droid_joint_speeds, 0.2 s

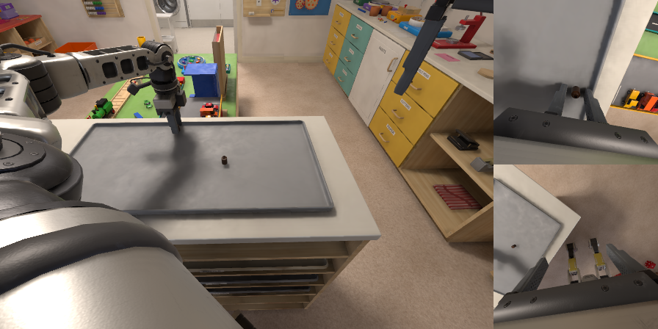R joints 125 10 -95 80 -56 97 -109, 404 8 317, 0 0 -100, 0 -100 0, 110. L joints 58 80 -66 70 -93 81 -61, 390 584 24, 0 0 -100, 77 64 0, 33. Torso joints 355. Base. Head 40 46. Camera 102 52 429, 53 45 -72, 64 -76 0

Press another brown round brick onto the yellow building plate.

[0.00, 0.00, 0.00, 0.00, 0.00, 0.00, 0.00, 0.00, 0.00, -0.01, 0.00, -0.01, 0.00, 0.00, 0.00, 1.00, 0.000, 0.000, 0.000, 0.00, 0.00, 0.00]
